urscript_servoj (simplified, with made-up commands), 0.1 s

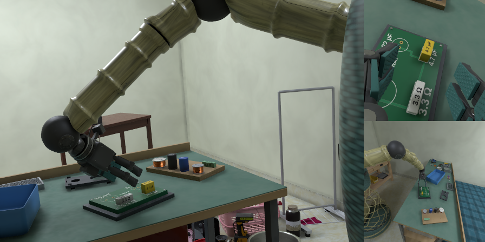R joints 114 -1 38 79 108 94 155, 802 -76 99, -5 -77 -64, -100 7 -1, 74. Torso joints 688. Camera -1 696 421, 60 -78 -17, -80 -60 -8
servoj([1.9871, -0.0230, 0.6599, 1.3875, 1.8856, 1.6470, 2.7052])
rq_move(86)
set_torso([0.688])

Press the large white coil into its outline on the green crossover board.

servoj([2.0494, 0.0236, 0.6468, 1.4701, 1.7885, 1.5789, 2.6055])
